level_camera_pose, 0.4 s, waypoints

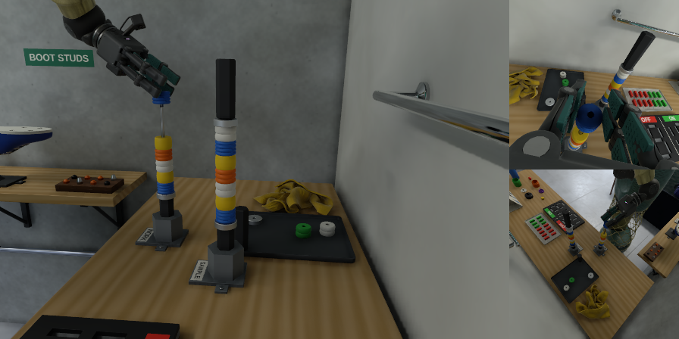R -195 37 775, 79 55 -29, -35 0 -94, 36. Base. Camera 404, 1 28 96, 100 -2 0
R451509444579555471465500406036 B500500500

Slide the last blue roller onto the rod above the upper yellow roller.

R451522444579555471465500406026
